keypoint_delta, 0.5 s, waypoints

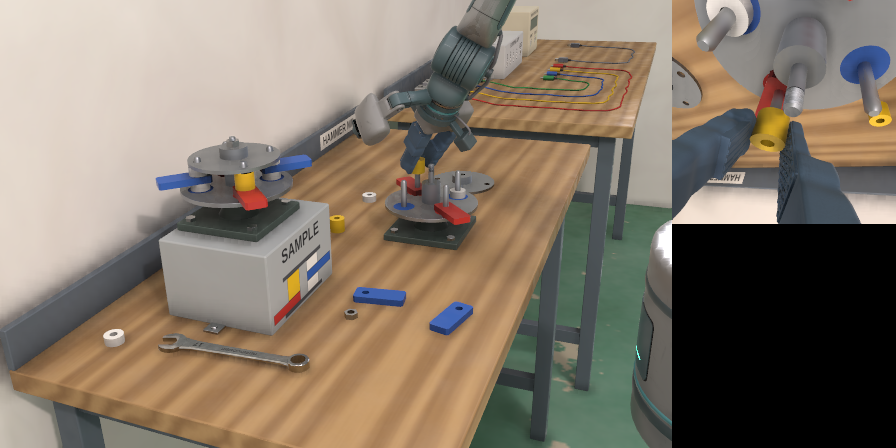R 114 417 1253, -27 81 51, -89 -1 -46, 25. Camera 530, -2 39 92, 100 4 0

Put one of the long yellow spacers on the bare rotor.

R501512500489500494509500504
